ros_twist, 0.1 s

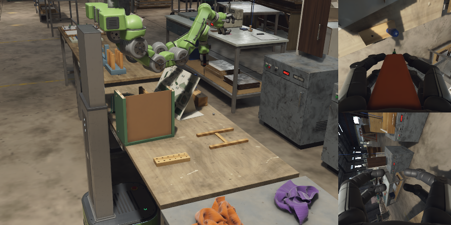R 775 18 563, 85 26 -45, -42 -16 -89, 36, tips 19 -26 130, 18 26 130, -18 26 130, -18 -26 130. L 693 201 303, 23 33 -92, 28 88 38, 35, tips 20 24 145, 18 -27 146, -18 -24 145, -18 26 146. Base. Camera -449 -2090 988, 33 86 -39, 93 -36 0

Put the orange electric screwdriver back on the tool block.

right_twist: {linear: {x: -0.001, y: 0.004, z: 0.001}, angular: {x: 0.00, y: 0.00, z: 0.00}}
right_gripper: {position: 0.036}
right_thumb: {thumb_x: 0.000, thumb_y: 0.000, thumb_z: 0.000}
right_index: {index_x: 0.000, index_y: 0.000, index_z: 0.000}
right_middle: {middle_x: 0.000, middle_y: 0.000, middle_z: 0.000}
right_ring: {ring_x: 0.000, ring_y: 0.000, ring_z: 0.000}
left_twist: {linear: {x: -0.053, y: -0.019, z: -0.125}, angular: {x: -0.47, y: 0.27, z: 0.40}}
left_gripper: {position: 0.020}
left_thumb: {thumb_x: 0.000, thumb_y: 0.000, thumb_z: 0.000}
left_index: {index_x: 0.000, index_y: 0.000, index_z: 0.000}
left_middle: {middle_x: 0.000, middle_y: 0.000, middle_z: 0.000}
left_ring: {ring_x: 0.000, ring_y: 0.000, ring_z: 0.000}
cmd_vel: {linear: {x: 0.000, y: 0.000}, angular: {z: 0.00}}
